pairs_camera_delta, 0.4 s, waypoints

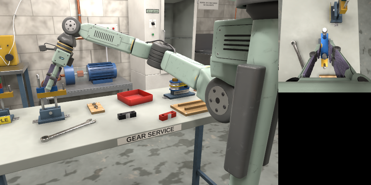R -359 -31 793, -41 91 7, -40 -25 88, 21. Base. Camera 336, -2 -96 -29

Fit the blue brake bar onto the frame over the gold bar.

position x=+0 y=+3 z=+1 grip=+16
